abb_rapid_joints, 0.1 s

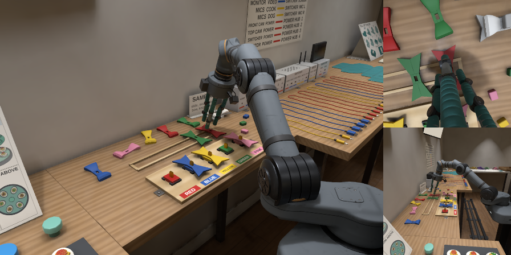R joints -35 69 49 44 -16 87 -92, 666 -177 908, 28 0 -96, 50 -86 15, 37. Torso joints 632. Base. Camera -52 613 1383, 65 -63 -43, -69 -72 0
MoveAbsJ [-34.8,69.0,49.2,44.2,-15.6,86.9,-92.3], vmax, fine, tool0;
g_MoveTo 37.4;
Set_torso [632.0];
Set_base [0.0,0.0,0.0];

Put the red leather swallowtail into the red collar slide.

MoveAbsJ [-36.6,71.0,50.5,45.0,-14.5,84.2,-92.0], vmax, fine, tool0;
Set_base [0.0,0.2,0.0];
